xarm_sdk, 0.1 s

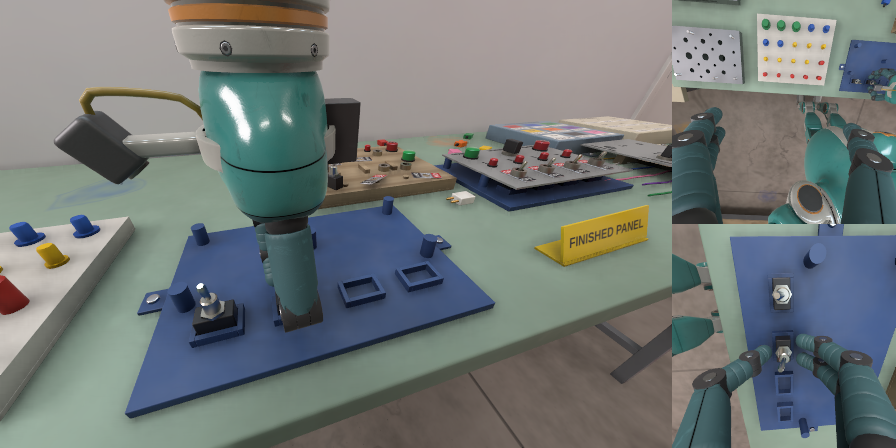R 330 -34 36, 6 0 -100, 100 1 6, 26, tips 0 -22 145, 12 21 147, -12 21 147. L 306 315 391, 0 0 -100, 0 -100 0, 126, tips 0 75 145, 12 -74 147, -12 -74 147. Base. Head -18 33. Camera 193 -27 181, 80 -26 -55, -30 -95 0
right.set_servo_cartesian([329.8, -33.7, 35.5, 176.7, -0.1, 90.6])
right.set_gripper_position(174)
right.move_thumb(0.0, -22.0, 145.1)
right.move_index(11.5, 20.9, 146.8)
right.move_middle(-11.5, 21.1, 146.8)
left.set_servo_cartesian([306.2, 314.9, 390.8, -179.9, -0.2, -0.1])
left.set_gripper_position(850)
left.move_thumb(0.0, 75.1, 145.4)
left.move_index(11.5, -74.1, 146.5)
left.move_middle(-11.5, -74.1, 146.5)
base.move(0.0, 0.0, 0.0)
head.move(-17.7, 33.0)

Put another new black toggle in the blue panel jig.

right.set_servo_cartesian([329.8, -33.7, 59.7, 176.7, -0.1, 90.8])
right.set_gripper_position(173)
right.move_thumb(0.0, -21.8, 145.1)
right.move_index(11.5, 20.4, 146.6)
right.move_middle(-11.5, 21.5, 146.7)
left.set_servo_cartesian([306.1, 314.9, 391.0, -179.9, -0.2, -0.1])
base.move(0.1, 0.0, 0.0)
head.move(-17.7, 32.9)
